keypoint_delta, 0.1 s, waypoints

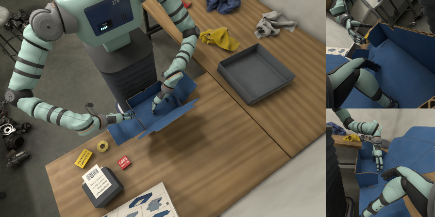R -253 797 374, 4 84 54, 100 -3 -3, 81, tips 12 -11 103, 17 89 104, 4 90 105. L -67 857 448, 5 100 -9, 75 2 66, 81, tips 13 10 102, 18 -90 104, 3 -90 105. Base. Camera 1710, -6 89 45, 100 6 0

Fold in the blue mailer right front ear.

R497503481542470552530458524t500501500i500500500m500501500 L501510501497498497508501508t501495501i500501500m501510501 B500500500
